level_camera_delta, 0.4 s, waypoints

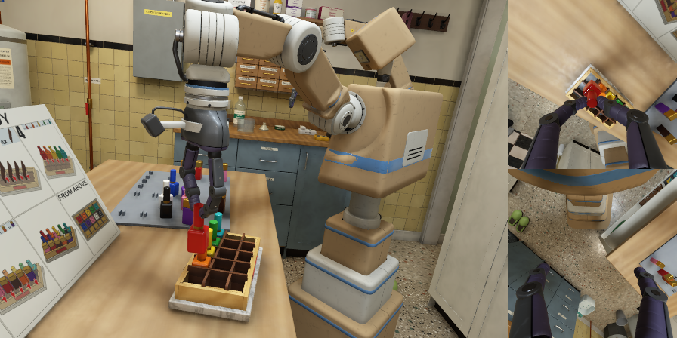R 190 83 1221, 0 100 0, -68 0 -73, 126, tips 0 -74 146, 0 74 147. L -61 197 462, 0 100 1, -62 -1 78, 10, tips 0 13 145, 0 -13 145. Base. Camera 1223, 3 27 96, 99 -10 0

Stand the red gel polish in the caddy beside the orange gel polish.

R500500501 L499532498499500501490t500486494i500521489 B500500500
